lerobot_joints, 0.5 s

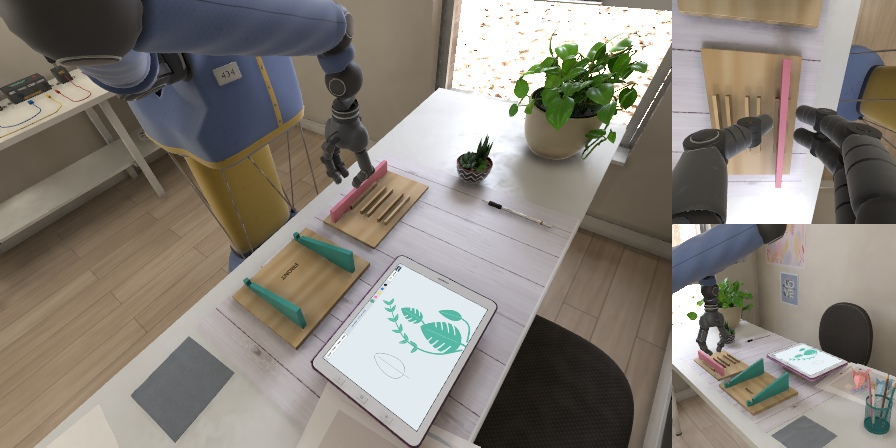R joints 116 20 -111 131 -65 15 16, 504 -6 116, -7 -1 -100, -100 -6 7, 25, tips 0 -25 176, 15 23 178, -15 23 177. Torso joints 548. Base. Camera 1013 -506 698, -53 45 -72, 73 67 -12
{"j1.pos": 116.0, "j2.pos": 20.3, "j3.pos": -110.7, "j4.pos": 131.4, "j5.pos": -65.3, "j6.pos": 15.0, "j7.pos": 15.7, "grip.pos": 17, "thumb_x.pos": 0.0, "thumb_y.pos": -24.6, "thumb_z.pos": 176.2, "index_x.pos": 15.2, "index_y.pos": 23.1, "index_z.pos": 177.7, "middle_x.pos": -15.2, "middle_y.pos": 23.2, "middle_z.pos": 177.4, "t1.pos": 547.5, "forward.pos": 0.0, "left.pos": 0.0, "turn_left.pos": 0.0}

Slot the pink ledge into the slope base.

{"j1.pos": 115.3, "j2.pos": 19.6, "j3.pos": -110.6, "j4.pos": 131.3, "j5.pos": -64.9, "j6.pos": 14.2, "j7.pos": 16.9, "grip.pos": 17, "thumb_x.pos": 0.0, "thumb_y.pos": -24.7, "thumb_z.pos": 176.2, "index_x.pos": 15.2, "index_y.pos": 23.2, "index_z.pos": 177.7, "middle_x.pos": -15.2, "middle_y.pos": 24.2, "middle_z.pos": 177.4, "t1.pos": 547.9, "forward.pos": 0.0, "left.pos": 0.0, "turn_left.pos": 0.0}
